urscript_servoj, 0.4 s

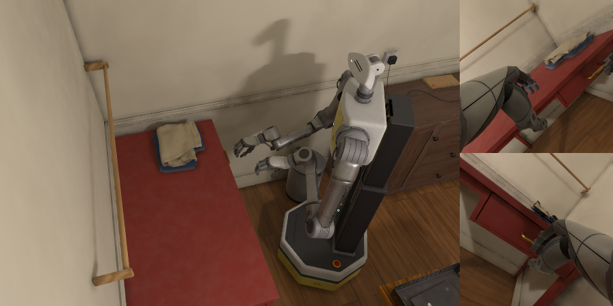R joints 4 23 -38 88 -20 -9 42, 594 -117 724, 48 27 -83, 73 41 55, 17, tips 16 34 134, 25 67 135, 7 67 136, -12 67 131. L joints 6 26 -68 132 -47 -98 73, 415 114 892, 41 9 -91, -89 -19 -42, 69, tips 12 -8 134, 25 -94 135, 7 -93 135, -11 -94 131. Torso joints 766. Base. Camera 327 1310 2328, 15 -66 -74, -97 -23 0
servoj([0.0686, 0.3968, -0.6571, 1.5307, -0.3457, -0.1536, 0.7363]) # right
rq_move(213) # right
set_thumb([0.016, 0.034, 0.134]) # right
set_index([0.025, 0.067, 0.135]) # right
set_middle([0.007, 0.067, 0.136]) # right
set_ring([-0.012, 0.067, 0.131]) # right
servoj([0.1077, 0.4530, -1.1951, 2.3026, -0.8212, -1.7102, 1.2688]) # left
rq_move(86) # left
set_thumb([0.012, -0.008, 0.134]) # left
set_index([0.025, -0.094, 0.135]) # left
set_middle([0.007, -0.093, 0.135]) # left
set_ring([-0.011, -0.094, 0.131]) # left
set_torso([0.766])
set_base([0.000, 0.000, 0.0000])

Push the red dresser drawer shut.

servoj([0.0088, 0.4682, -0.6793, 1.6678, -0.4071, -0.2370, 0.8265]) # right
rq_move(194) # right
set_thumb([0.015, 0.029, 0.135]) # right
set_index([0.025, 0.073, 0.135]) # right
set_middle([0.007, 0.073, 0.135]) # right
set_ring([-0.012, 0.073, 0.131]) # right
servoj([0.1055, 0.4546, -1.1965, 2.3090, -0.8238, -1.7139, 1.2656]) # left
rq_move(66) # left
set_thumb([0.010, -0.003, 0.134]) # left
set_index([0.025, -0.099, 0.135]) # left
set_middle([0.007, -0.099, 0.135]) # left
set_ring([-0.011, -0.100, 0.131]) # left
set_base([0.000, 0.000, -0.0001])
